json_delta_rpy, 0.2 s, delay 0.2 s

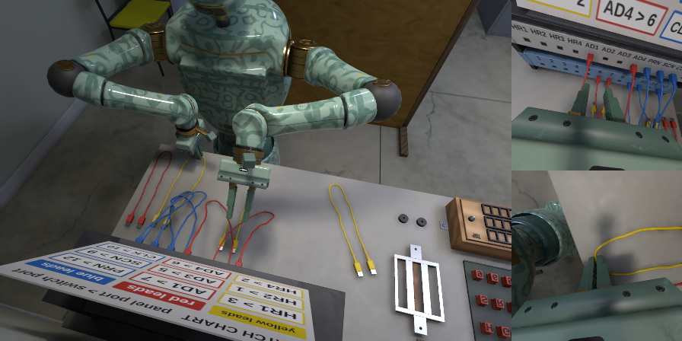R 349 -55 13, -1 6 -100, 100 -5 -1, 3. L 616 167 189, 77 0 -64, -1 -100 -1, 27. Base. Camera 900 287 805, -55 -15 -82, -23 97 -2

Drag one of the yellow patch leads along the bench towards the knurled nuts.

{"right": {"position": {"x": 0.4, "y": 0.1, "z": 3.1}, "grip": 0.00}}
